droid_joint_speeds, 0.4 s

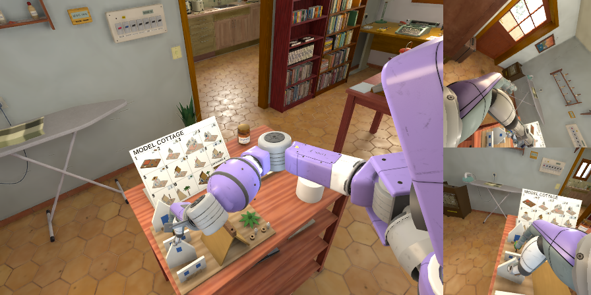R joints 104 47 -80 109 39 -99 128, 586 -228 988, 35 14 -93, 42 -91 2, 23, tips 15 20 125, 16 74 126, 6 43 75, -10 40 66. L joints 76 45 -11 135 63 -74 127, 481 96 1269, 29 -95 -5, -90 -30 31, 96, tips 15 12 123, 21 -106 124, 4 -106 125, -13 -107 122. Torso joints 426. Base. Camera 379 162 1597, 10 -79 -61, -100 -7 -7

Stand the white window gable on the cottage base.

[-0.01, -0.01, -0.01, -0.01, -0.01, -0.01, 0.00, 0.95, 0.002, 0.031, -0.009, 0.003, -0.034, -0.008, 0.000, 0.001, -0.008, -0.001, 0.000, -0.006, 0.00, 0.00, 0.00, 0.00, 0.00, 0.00, 0.00, 0.00, 0.000, 0.000, 0.000, 0.000, 0.000, 0.000, 0.000, 0.000, 0.000, 0.000, 0.000, 0.000, 0.000, 0.000, 0.000, 0.000]
